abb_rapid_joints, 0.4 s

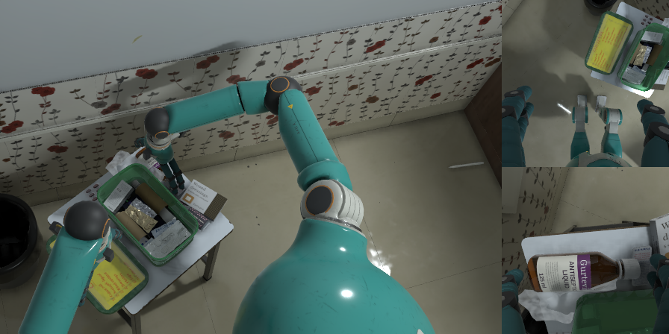R joints 89 71 -67 90 79 -72 -119, 568 -305 487, 0 1 -100, -94 34 0, 126, tips 0 -85 140, 12 84 141, -12 84 141. L joints 147 63 -77 107 -65 97 -12, 473 90 846, 0 0 -100, 0 -100 0, 126, tips 0 75 145, 12 -74 147, -12 -74 147. Torso joints 196. Camera 162 406 2189, 10 -44 -89, -88 -46 13
T_ROB_R: MoveAbsJ [89.1,71.3,-66.8,89.6,79.2,-71.6,-119.1], vmax, fine, tool0;
T_ROB_R: g_MoveTo 126.1;
T_ROB_R: Set_thumb [0.0,-84.8,139.6];
T_ROB_R: Set_index [11.5,83.9,140.6];
T_ROB_R: Set_middle [-11.5,83.8,140.6];
T_ROB_L: MoveAbsJ [146.8,63.2,-77.2,107.5,-65.1,97.3,-11.5], vmax, fine, tool0;
T_ROB_L: g_MoveTo 126.1;
T_ROB_L: Set_thumb [0.0,75.1,145.4];
T_ROB_L: Set_index [11.5,-74.0,146.6];
T_ROB_L: Set_middle [-11.5,-74.0,146.6];
Set_torso [196.3];

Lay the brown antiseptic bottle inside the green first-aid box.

T_ROB_R: MoveAbsJ [89.0,71.2,-66.8,89.4,79.1,-71.4,-119.1], vmax, fine, tool0;
T_ROB_R: g_MoveTo 124.1;
T_ROB_R: Set_thumb [0.0,-70.6,145.1];
T_ROB_R: Set_index [11.5,68.7,146.5];
T_ROB_R: Set_middle [-11.5,68.7,146.5];
